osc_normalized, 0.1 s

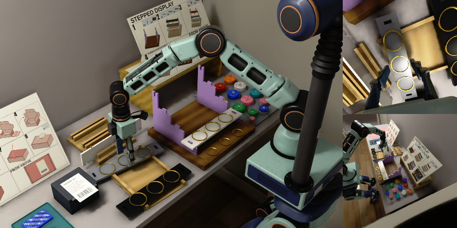R 504 351 56, 0 0 -100, -98 19 0, 70. Base. Camera -510 1113 1206, 56 -56 -61, -71 -70 -1

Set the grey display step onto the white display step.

[-0.001, 0.000, -0.031, 0.000, 0.000, 0.000, -0.01, 0.000, 0.000, 0.000]
